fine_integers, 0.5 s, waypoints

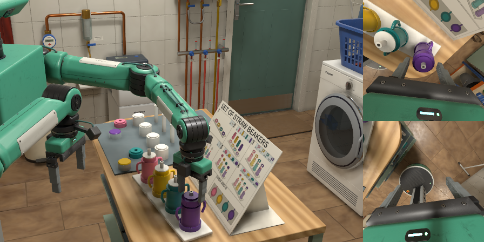R 361 -269 269, 0 0 -100, -21 -98 0, 110. L 665 -103 133, 1 0 -100, 80 -59 0, 68. Base. Camera 736 -1224 873, -8 91 -41, 99 10 2
36148,-26900,26867,31217,-3250,12,11000,66547,-10324,13283,28035,14136,88,6814,0,0,0

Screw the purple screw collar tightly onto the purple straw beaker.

36181,-26915,26929,31207,-3252,19,11000,66507,-10360,13450,15423,27324,-35,6813,1,-2,0
